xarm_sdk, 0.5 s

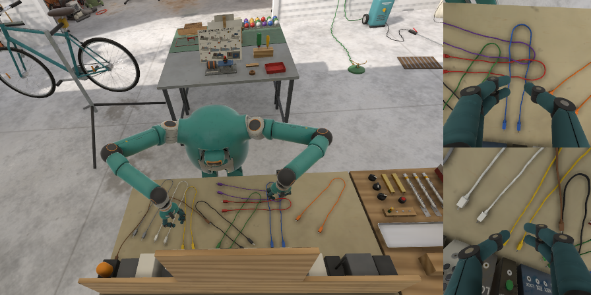R 476 -187 950, 7 11 -99, -58 81 5, 23, tips 0 -21 145, 12 19 147, -12 19 147. L 370 311 995, -22 -5 -97, -2 100 -5, 22, tips 0 20 145, 12 -19 146, -12 -19 146. Base. Camera 978 149 2038, -67 -8 -74, -2 100 -10
right.set_servo_cartesian([475.8, -186.7, 950.2, 177.1, 6.8, -144.5])
right.set_gripper_position(152)
right.move_thumb(0.0, -20.5, 145.2)
right.move_index(11.5, 19.0, 146.6)
right.move_middle(-11.5, 19.3, 146.5)
left.set_servo_cartesian([370.4, 311.2, 994.9, -177.1, -12.6, -179.7])
left.set_gripper_position(147)
left.move_thumb(0.0, 20.1, 145.2)
left.move_index(11.5, -18.8, 146.2)
left.move_middle(-11.5, -18.8, 146.2)
base.move(0.0, 0.0, 0.0)

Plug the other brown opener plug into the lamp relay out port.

right.set_servo_cartesian([434.9, -70.1, 930.2, 176.7, 7.3, -131.7])
right.move_thumb(0.0, -21.4, 145.5)
right.move_index(11.5, 19.0, 146.7)
right.move_middle(-11.5, 19.8, 146.8)
left.set_servo_cartesian([370.4, 311.5, 994.4, -177.0, -12.6, -179.7])
left.move_thumb(0.0, 20.2, 145.1)
left.move_index(11.5, -19.0, 146.3)
left.move_middle(-11.5, -19.0, 146.3)
